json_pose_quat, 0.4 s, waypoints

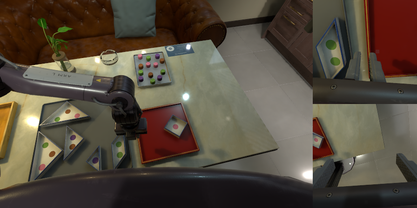R 457 -438 484, 0 0 -100, 0 -100 0, 110. L 337 82 89, 0 0 -100, 3 -100 0, 14. Base. Camera 123 -3 695, 52 -1 -86, -2 -100 0
{"right": {"position": [0.457, -0.438, 0.484], "rotation": [0.001, 1.000, 0.001, 0.002], "gripper": 0.110}, "left": {"position": [0.337, 0.082, 0.089], "rotation": [0.002, 1.000, 0.017, 0.001], "gripper": 0.014}, "base": [0.000, 0.000, 0.000]}

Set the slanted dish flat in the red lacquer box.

{"right": {"position": [0.456, -0.438, 0.485], "rotation": [0.000, 1.000, 0.000, -0.001]}, "left": {"position": [0.308, 0.131, 0.083], "rotation": [0.000, 0.995, 0.098, 0.002]}, "base": [0.000, 0.000, -0.001]}
